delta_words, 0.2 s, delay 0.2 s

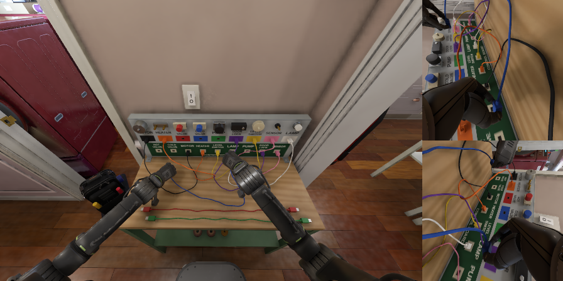R 102 502 382, 42 60 68, -85 0 52, 6, tips 13 25 104, 14 51 104, 5 37 53, -8 34 48, -18 34 43. L -213 592 386, -39 61 69, -87 1 -50, 6, tips 13 -26 104, 13 -52 105, 6 -38 53, -9 -35 47, -18 -35 42. Base. Head 0 45. Camera 1462, 0 71 71, 100 0 0

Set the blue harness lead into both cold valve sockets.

R left 115 up 5 away 31 ccw 20 close 6t500510497i501490497m500500500r500500500l500500500 L right 2 down 4 away 54 cw 20 close 6t501488496i502512496m500500500r500500500l500500500 B500500500 E501501
